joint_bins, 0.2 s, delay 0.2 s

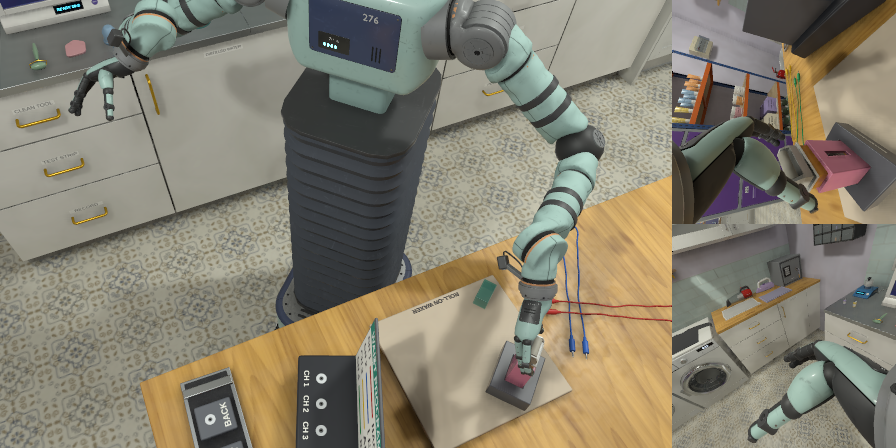R joints 17 56 3 140 134 159 -107, 404 -388 1259, 81 10 -58, -8 -96 -28, 81, tips 13 -10 103, 18 89 104, 3 90 105. L joints -2 54 0 103 46 -70 22, 418 514 1025, 4 44 -90, -100 9 0, 79, tips 12 6 104, 17 -85 105, 4 -85 106. Torso joints 436. Base. Camera 986 329 2040, -55 -21 -81, -38 92 2

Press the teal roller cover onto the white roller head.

128 128 128 128 128 128 128 255 128 128 128 128 128 128 128 128 128 113 131 136 150 134 119 138 251 128 128 128 128 128 128 128 128 128 128 128 128 128
